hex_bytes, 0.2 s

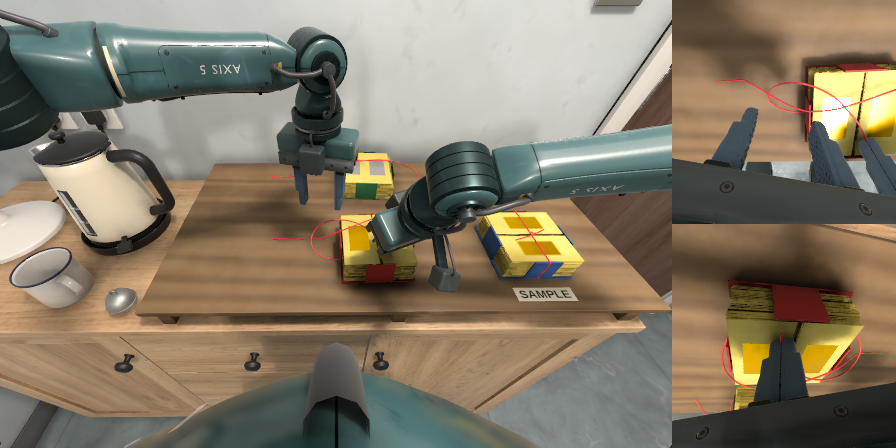R 87 358 306, -18 91 37, -91 -1 -41, 0. L -25 307 368, -1 100 -2, 97 0 -23, 50. Base. Head 0 45. Camera 1285, 0 71 71, 100 0 0

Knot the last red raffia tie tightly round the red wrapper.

800800800800800800FFF7C673A844813831B7C8BA800800800800800
